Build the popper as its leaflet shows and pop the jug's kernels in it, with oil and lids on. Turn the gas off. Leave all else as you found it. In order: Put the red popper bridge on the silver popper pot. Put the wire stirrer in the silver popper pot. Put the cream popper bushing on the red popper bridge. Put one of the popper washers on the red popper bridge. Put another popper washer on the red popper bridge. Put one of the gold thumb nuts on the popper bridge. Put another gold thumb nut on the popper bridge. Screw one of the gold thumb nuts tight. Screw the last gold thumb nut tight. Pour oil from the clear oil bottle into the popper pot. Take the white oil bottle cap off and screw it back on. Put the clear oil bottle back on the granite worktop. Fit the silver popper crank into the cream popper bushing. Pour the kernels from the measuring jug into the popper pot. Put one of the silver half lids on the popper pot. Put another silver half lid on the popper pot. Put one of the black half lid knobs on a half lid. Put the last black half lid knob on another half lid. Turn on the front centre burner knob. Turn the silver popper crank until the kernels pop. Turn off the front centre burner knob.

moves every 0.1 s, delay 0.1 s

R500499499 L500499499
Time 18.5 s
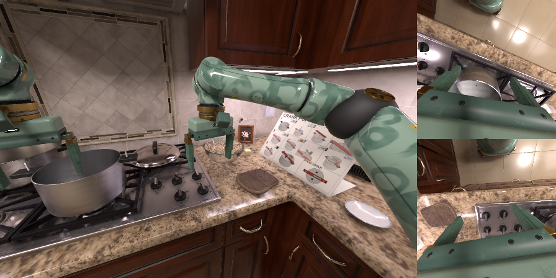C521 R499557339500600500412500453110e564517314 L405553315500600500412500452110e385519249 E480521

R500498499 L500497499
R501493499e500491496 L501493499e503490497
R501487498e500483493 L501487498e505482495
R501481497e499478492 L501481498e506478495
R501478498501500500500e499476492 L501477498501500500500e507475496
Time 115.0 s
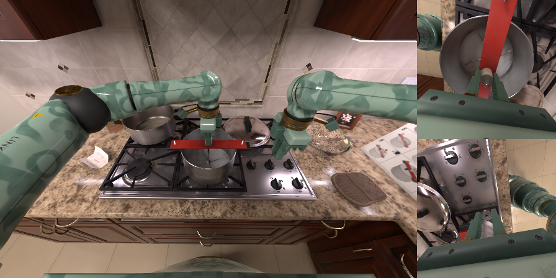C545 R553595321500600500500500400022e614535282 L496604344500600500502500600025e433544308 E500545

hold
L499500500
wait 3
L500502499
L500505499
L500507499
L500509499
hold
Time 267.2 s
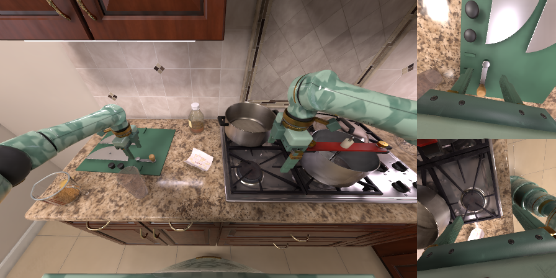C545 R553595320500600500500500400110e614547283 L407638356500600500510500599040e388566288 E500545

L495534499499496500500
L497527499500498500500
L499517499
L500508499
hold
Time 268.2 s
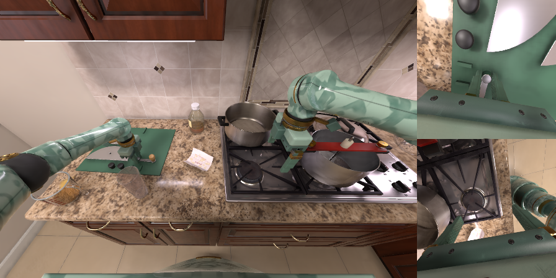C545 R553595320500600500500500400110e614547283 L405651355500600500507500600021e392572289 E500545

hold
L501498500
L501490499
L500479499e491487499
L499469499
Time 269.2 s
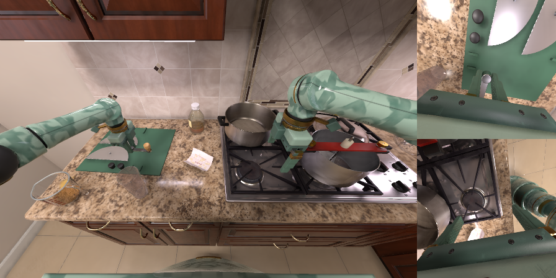C545 R553595320500600500500500400110e614547282 L407624354499600501507499600021e383559286 E500545

L521456478499498500500
L526459472
L531465467499498499500
L535470464
L538475461498498500500
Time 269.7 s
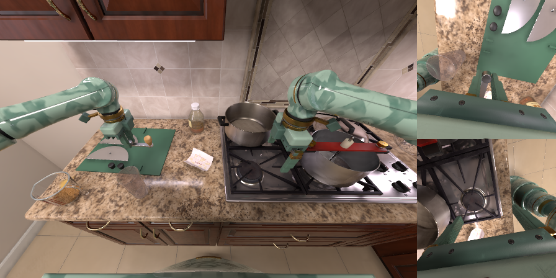C545 R553595320500600500500500400110e614547283 L422604339499600501504499600021e377549282 E500545

L539479458498498500500
L540481458
L538483460499499499500
L524489475
L509496490499499500500
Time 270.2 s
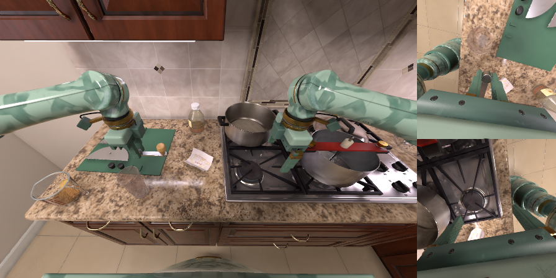C545 R553595320500600500500500400110e614547283 L440595321499600501501499600021e378542283 E500545

hold
hold
hold
B500503499
B500507499
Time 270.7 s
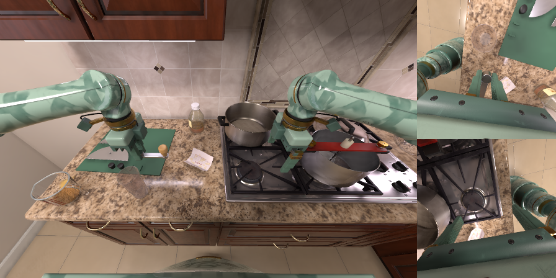C545 R553595320500600500500500400110e613547283 L440595320499600500500500600021e378542283 E500545

B500512500
B501517500
B501523500
B501528500
B501532499
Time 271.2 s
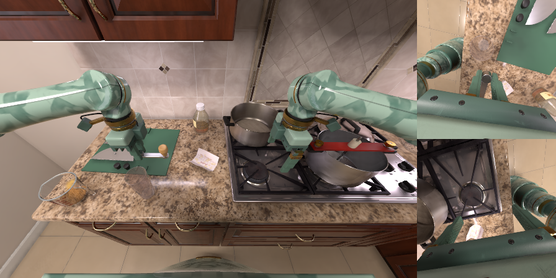C545 R553595320500600500500500400110e613547282 L440595320499600500500500600021e378542283 E500545

B501536499
B501541500
B501544500
B501548499
B501552499
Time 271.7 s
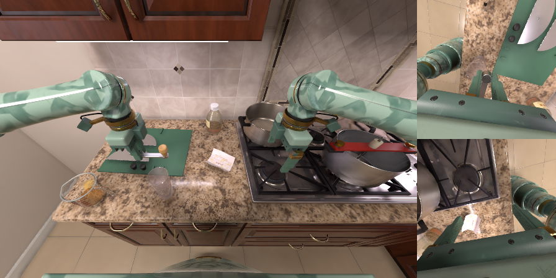C545 R553595320500600500500500400110e614547283 L440595320499600500500500600021e378542283 E500545

B502554499
B502556499
B501558500
B501560500
B502561499
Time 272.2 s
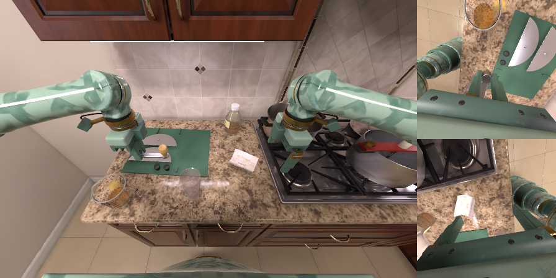C545 R553595320500600500500500400110e614547283 L440595320499600500500500600021e378542283 E500545

B502561499
B502561499
B502562499
B501560499
B501558500
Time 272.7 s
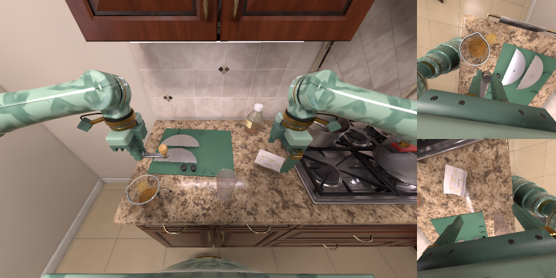C545 R553595320500600500500500400110e614547282 L441595320499600500500500600021e379542283 E500545

B502558500
B502555499
B501552499
B501549499
B501546499
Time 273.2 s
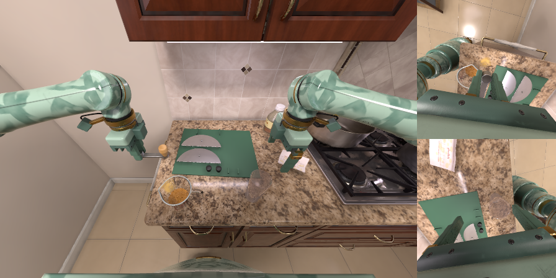C545 R553595320500600500500500400110e614547283 L440595320499600500500500600021e379542283 E500545

B501543500
B501539500
B501534500
B501529500
B501524499
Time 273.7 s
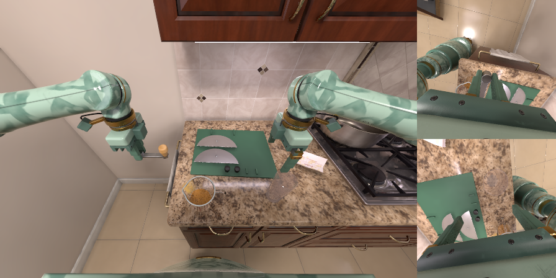C545 R553595320500600500500500400110e614547283 L441595320499600500500500600021e379542283 E500545

B501520499
B500515500
B500509500
hold
hold
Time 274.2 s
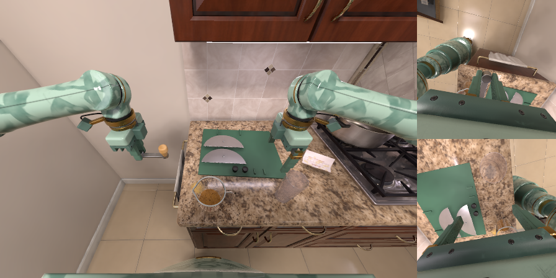C545 R553595320500600500500500400110e614547283 L441595320499600500500500600021e379542283 E500545

hold
hold
hold
hold
hold
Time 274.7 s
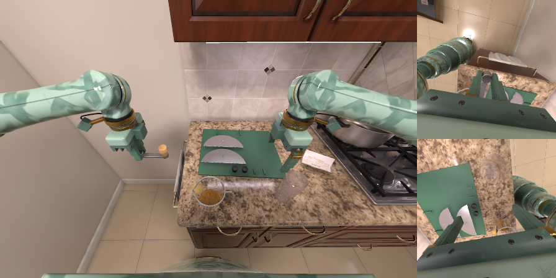C545 R553595320500600500500500400110e614547283 L440595320499600500500500600021e379542283 E500545

R488505500500519499494
R475509499500538498488
R469511499500546498500
R469511500500546498494
R470511499500546498500
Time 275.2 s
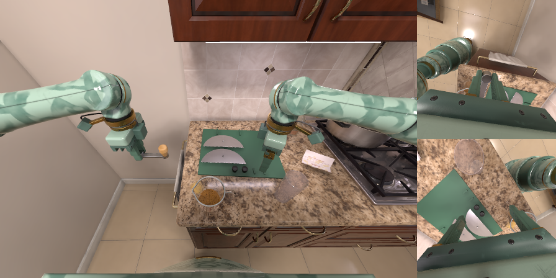C545 R541599320503600499442501419092e605544291 L440595320499600500500500600021e379542283 E500545

R471510499501546498494
R470511499501547498500e471494518
R469511499500546498494
R470511499500546498500
R470510499501546498494
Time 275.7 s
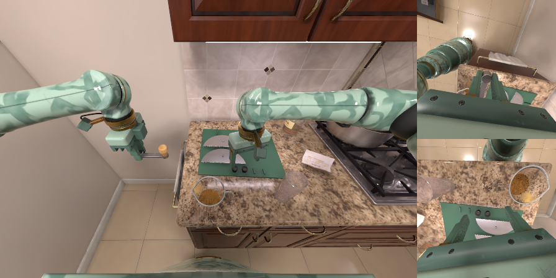C545 R525606320506600496401506490080e589539300 L440595320499600500500500600021e379542283 E500545

R469511498501546498500
R469511499501546498495
R470511499500546498500e471496508
R470510499500546499494e470498507
R470511499501546498500e472497505
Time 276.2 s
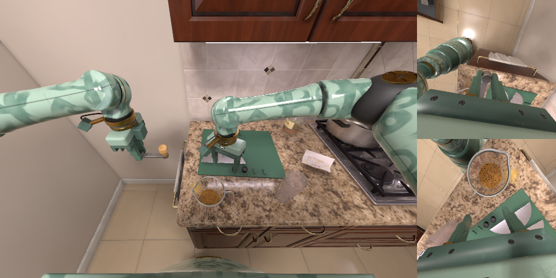C545 R509612320505599491428510569063e572536306 L440595320499600500500500600021e379542283 E500545

R471513498501546498497e469494504
R476516496500544499500e460467498
R482520497500542499500e445447490
R492517503501529499500e456462489
R498513504e480489495
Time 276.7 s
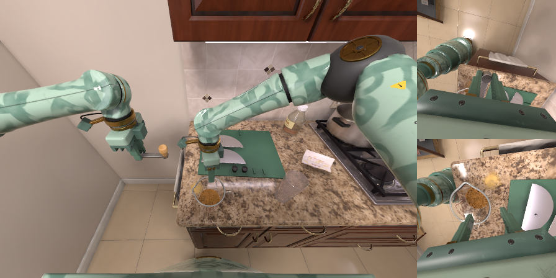C545 R497621319501599489494511599060e549521304 L441595320499600500500500600021e379542283 E500545

R501509501501502501500
R502503500
hold
hold
hold
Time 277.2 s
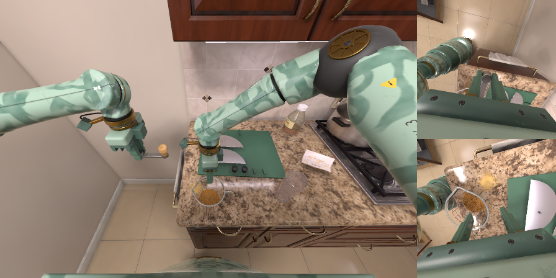C545 R497623320500599490496510599060e548521304 L440595320499600500500500600021e379542283 E500545

R500500500
R501504500500502500476
R502514499499506500500
R503521498499508500500
R502524498500506500500
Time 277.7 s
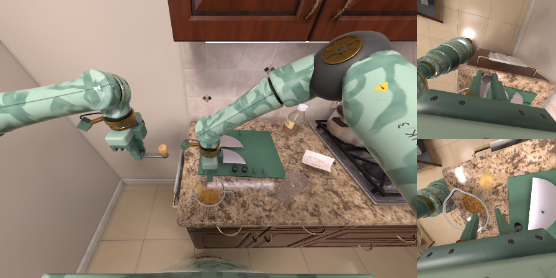C545 R498628319500599489503511599036e546524304 L440595320499600500500500600021e379542283 E500545

R501521497
R500513498
R500505499
hold
hold
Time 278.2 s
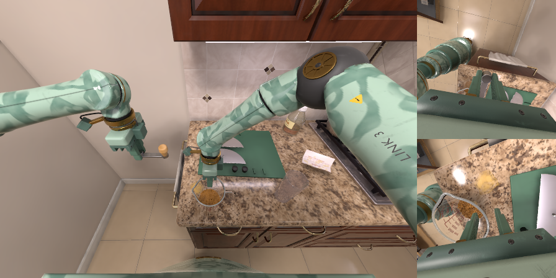C545 R498634319500599489505511599036e544527305 L440595320499600500500500600021e379542283 E500545

R500500500
R500500500500500500464
hold
hold
hold
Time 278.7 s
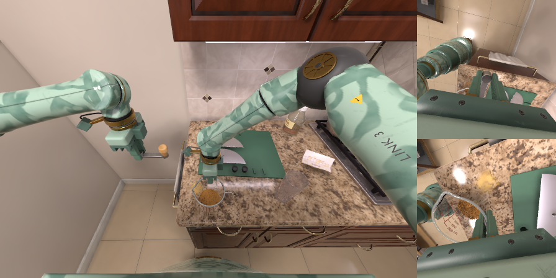C545 R498634319500599488504512599004e544527305 L440595320499600500500500600021e379542283 E500545

R500496500
R500486500
R500473500
R500458498
R502452498499502500500
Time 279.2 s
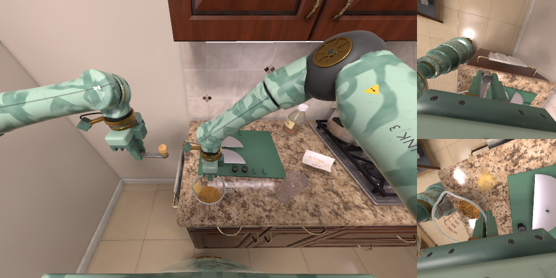C545 R498625319500599490505510599004e546519303 L440595320499600500500500600021e379542283 E500545

R506451498499509500500
R514455496499519500500
R522466495500527500500
R518481497500520500500
R508493499499508500500
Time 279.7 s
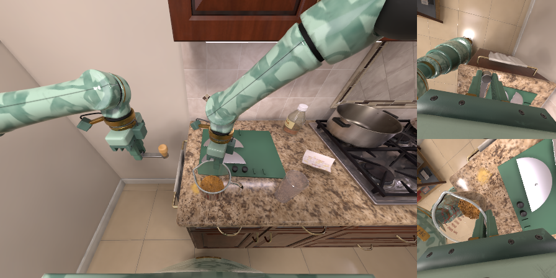C545 R505606318495600492534510593004e547498292 L440595320499600500500500600021e379542284 E500545

hold
R500499500499500500500
hold
hold
hold
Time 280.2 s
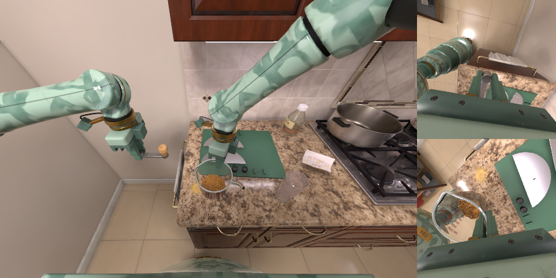C545 R506606318496600491536510593004e546498292 L440595320499600500500500600021e379542283 E500545

R506486497498480501500e521501504
R513474496498461501500e540503506
R517469496499453501500e547507506
R518471496499453501500e543509504
R519474496499454501500e537507501
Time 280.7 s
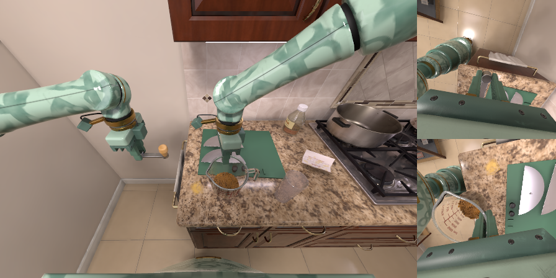C545 R512595316502599490474511596004e563500294 L440595320499600500500500600021e378542283 E500545

R521477495499453501500e538511501
R525482495499453500500e539514500
R529485495499453500500
R531488494499454500500
R532491493499454500500
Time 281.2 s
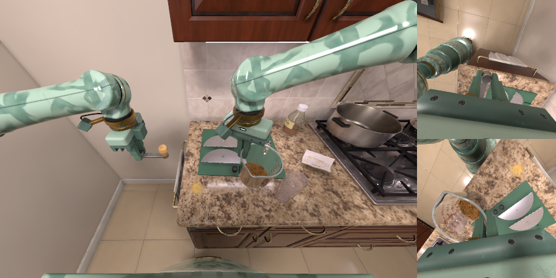C545 R526587314509600496409510541004e583506292 L440595320499600500500500600021e378542283 E500545

R533492493499453500500
R533492493499453499500
R533492494499453499500
R533493493499453499500
R533493493500453499500
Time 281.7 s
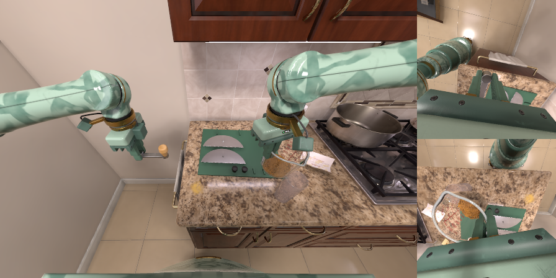C545 R543584311508600503411509456004e605515283 L440595320499600500500500600021e379542283 E500545

R532492493500454499500
R532492493500454499500
R532492493501454500500
R532492493501453500500
R530493493501456499500
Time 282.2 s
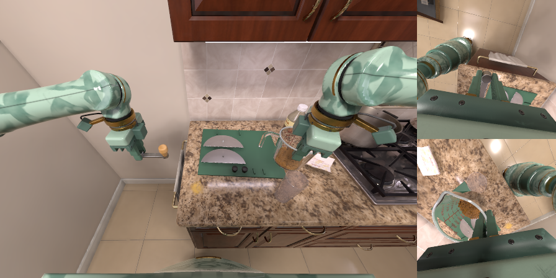C545 R561581307501600508476508403004e623528267 L440595320499600500500500600021e378542283 E500545

R518495496501473499500
R506497499501490499500
hold
hold
R500497499502501500500
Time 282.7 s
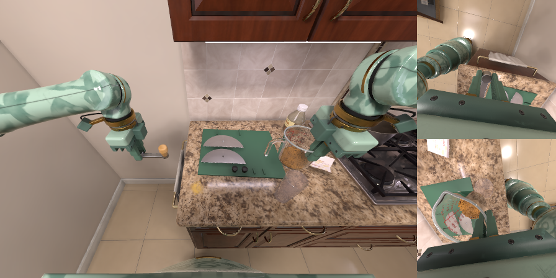C545 R566580306500600508501508400004e626531263 L440595320499600500500500600021e379542283 E500545

hold
R500498499502500500500
R499498500
hold
hold
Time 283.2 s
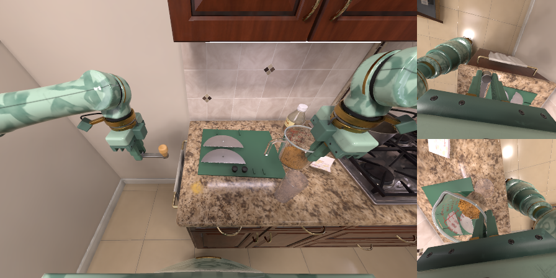C545 R565580306500600509500509400004e626531262 L440595320499600500500500600021e379542283 E500545

R500497499502500500500
hold
hold
B500499500
B500496500
